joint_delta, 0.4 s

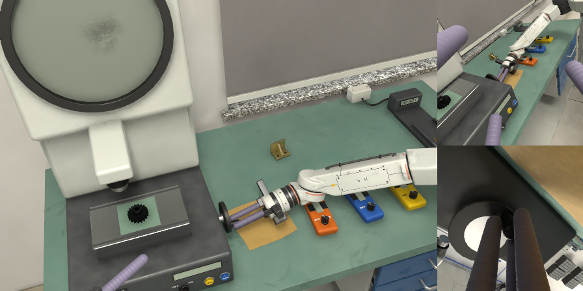R joints 94 78 64 96 22 -37 -14, 689 -337 53, 64 74 -20, -14 -15 -98, 18. L joints 142 37 31 88 65 -88 98, 608 76 378, -15 -98 -12, -99 16 -6, 116. Torso joints 654. Camera 285 349 1048, 40 -63 -66, -87 -48 -7

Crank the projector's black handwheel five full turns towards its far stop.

R576536478569405538587494
